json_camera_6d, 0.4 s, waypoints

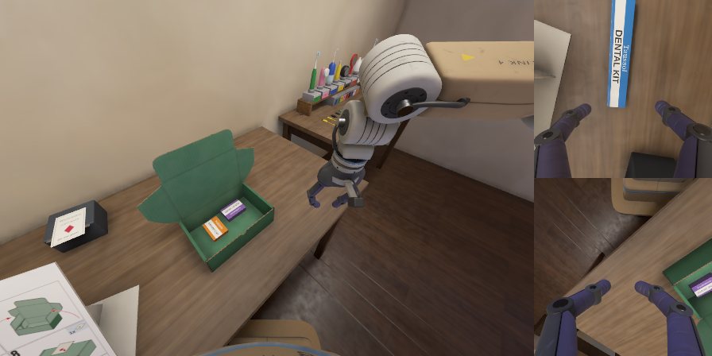R 154 65 459, 0 64 77, -100 0 0, 31, tips 0 -24 146, 0 23 147. L -725 262 412, -5 74 67, -74 -48 47, 84, tips 0 51 146, 0 -50 147. Base. Head 0 44. Camera 558, 0 -72 -70
{"right": {"position": [0.154, 0.065, 0.459], "rotation": [0.003, 0.768, -0.641, -1.000, 0.001, -0.004], "gripper": 0.031, "thumb": [0.000, -0.024, 0.146], "index": [0.000, 0.023, 0.147]}, "left": {"position": [-0.725, 0.262, 0.412], "rotation": [-0.670, 0.467, -0.577, -0.740, -0.477, 0.474], "gripper": 0.084, "thumb": [0.000, 0.051, 0.146], "index": [0.000, -0.050, 0.147]}, "base": [0.000, 0.000, 0.000], "head": [0.002, 0.768]}

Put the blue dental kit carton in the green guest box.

{"right": {"position": [0.154, 0.065, 0.459], "rotation": [0.003, 0.768, -0.640, -1.000, 0.000, -0.004], "gripper": 0.031, "thumb": [0.000, -0.024, 0.146], "index": [0.000, 0.024, 0.147]}, "left": {"position": [-0.766, 0.303, 0.382], "rotation": [-0.747, 0.354, -0.563, -0.654, -0.542, 0.528], "gripper": 0.085, "thumb": [0.000, 0.051, 0.146], "index": [0.000, -0.050, 0.147]}, "base": [0.000, 0.000, 0.000], "head": [0.002, 0.767]}
